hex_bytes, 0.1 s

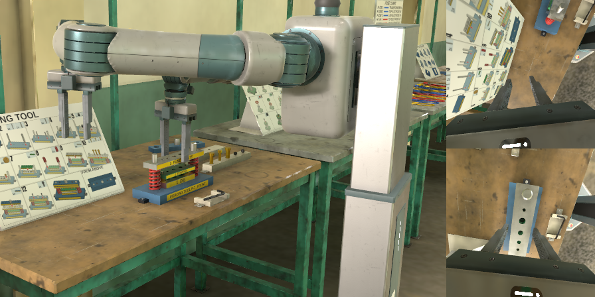R -136 466 1737, 0 100 0, 81 0 -58, 68. L -377 349 1500, 0 100 0, 98 0 -18, 49. Base. Camera 579, 1 24 97, 100 -3 0

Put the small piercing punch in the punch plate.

7FE8007FC8008008007828008008008008008009DC800800800
